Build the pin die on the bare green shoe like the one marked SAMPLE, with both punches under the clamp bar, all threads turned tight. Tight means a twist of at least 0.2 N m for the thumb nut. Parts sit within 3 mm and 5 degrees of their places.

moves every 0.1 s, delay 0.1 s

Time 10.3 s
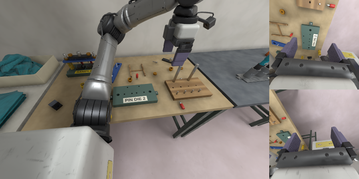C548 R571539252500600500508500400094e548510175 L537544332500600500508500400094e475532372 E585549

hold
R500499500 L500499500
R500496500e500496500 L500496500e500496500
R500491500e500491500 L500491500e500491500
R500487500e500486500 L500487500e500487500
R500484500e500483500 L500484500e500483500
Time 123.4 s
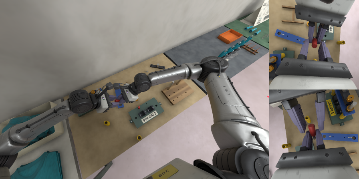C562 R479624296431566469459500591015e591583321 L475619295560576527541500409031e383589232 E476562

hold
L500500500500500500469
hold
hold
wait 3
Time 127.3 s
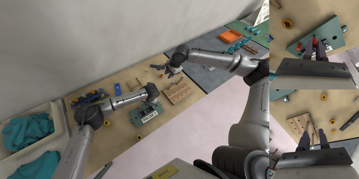C562 R561628347500600500459500591030e629567303 L525657306500600499597500475014e452603270 E476562

L500500500
L500500501
L500500502
L500501502
L500503501
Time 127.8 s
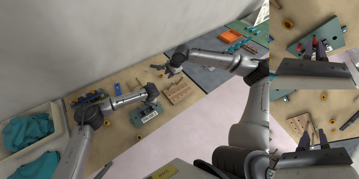C562 R561628347500600500459500591030e629567303 L525657306500600499597500475014e452603270 E476562

L500506500
L500507500
L500506500
hold
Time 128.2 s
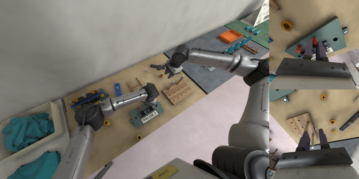C562 R561628347500600500459500591030e629567303 L525659306500600499597500475014e452604270 E476562

hold
hold
L500506500
L500512500
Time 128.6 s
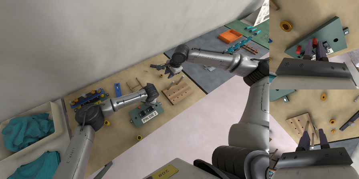C562 R561628347500600500459500591030e629567303 L525660306500600499597500475014e452604270 E476562

L500509500
L500503500
hold
hold
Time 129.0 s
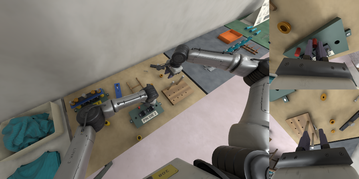C562 R561628347500600500459500591030e629567303 L525663306500600499597500475014e453606269 E476562

R500500500500500500505 L500502500500500500510
hold
hold
hold
hold
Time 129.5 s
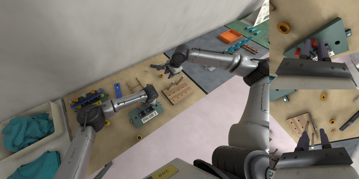C562 R561628347500600500459500591035e629567303 L525663306500600499597500475024e453606269 E476562

hold
R504500498 L500493500e498493503
R512500492 L499481499500501500500
R520503487 L490472496500504500500
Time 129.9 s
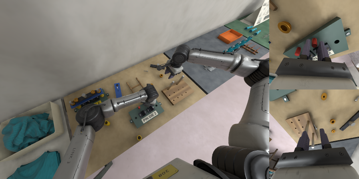C562 R562628346500600500459500591035e629567303 L525661306500600499597500475024e453605270 E476562

R526507483 L475470491500507500500
R522511485 L462474486500510500500
R513515491 L456478483500512500500
R505513497 L455481483500513501500e453485491
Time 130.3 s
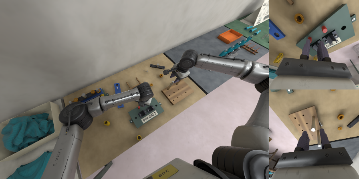C562 R572632340499600500459500591035e637568295 L513649302500600500593500463024e440599270 E476562

R501506500 L455483483500514501500e454484488
L454485483499515500500e454486484
L454486482499516500500
R500501499 L454487482500516500500
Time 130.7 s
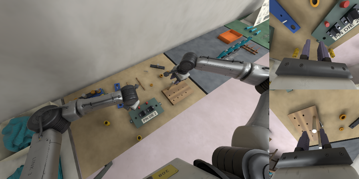C562 R573634340499600500459500591035e638569294 L493642294500600500583500444024e419593264 E476562

L453487482500516500500
L453487482499516501500
L453488482499516501500
L453488482500516500500
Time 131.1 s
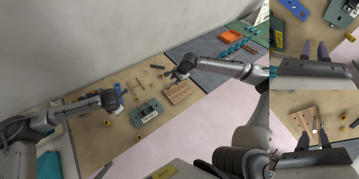C562 R573634340499600500459500591035e638569294 L473636286500600500567500426024e401587254 E476562

L453489482500515500500
L454490482499513500500e467484462
L455490483499512500500
L460491485500509500500
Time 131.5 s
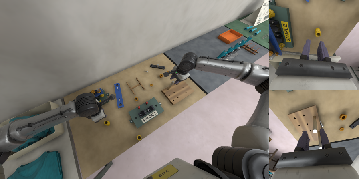C562 R573634340499600500459500591035e638569294 L452631278500600500549500413024e384581237 E476562

R500500500 L469493488500506501500
L481496493500504501500
L492498497
hold
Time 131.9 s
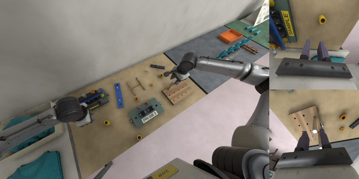C562 R573634340500600500459500591035e638569294 L440628274500600500541500409024e376577224 E476562

hold
hold
hold
R499506501
R499514501
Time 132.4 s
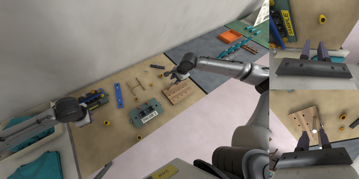C562 R573634340500600500459500591035e638569294 L440628274500600500541500409024e376577223 E476562

R499521500
R500523500
R500521500
R500516500
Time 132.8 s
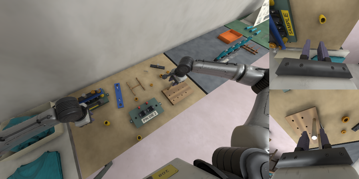C562 R572643340500600500459500591035e636571295 L440628274500600500541500409024e376577224 E476562

R500508500
R500502500
hold
hold
R500500500500500500465
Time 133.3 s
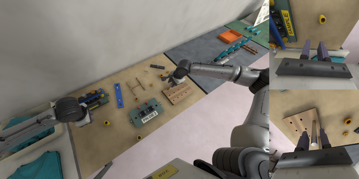C562 R572647340500600500459500591035e636573296 L440628274500600500541500409024e376577224 E476562

hold
hold
hold
hold
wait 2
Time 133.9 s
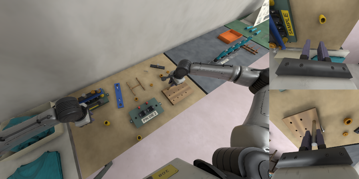C562 R572647340500600500459500591016e636573296 L440628274500600500541500409024e376577224 E476562

hold
R499493500
R499481499500501500500
R491473492500506500500e502490499
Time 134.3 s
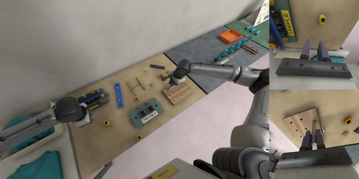C562 R572646340500600500459500591016e636572296 L440628274500600500541500409024e376577224 E476562

R477473481500512500500
R467478473500517500500
R462485468500520500500
R461489467500523500500
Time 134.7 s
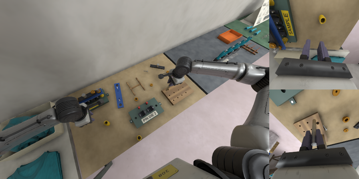C562 R564635332500600500474500597016e635569297 L440628274500600500541500409024e376577224 E476562

R461492467500525500500
R461494467499526500500e475499522
R460496466499526501500e469498524
R461497467500527501500
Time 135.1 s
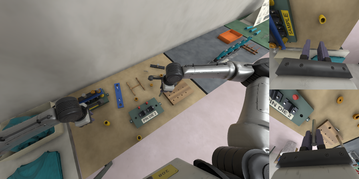C562 R546632318500600500511500599016e626569306 L440628274500600500541500409024e376577224 E476562

R461497466500528500500
R460498466500527500500
R460501467500526501500
R461502467499526501500
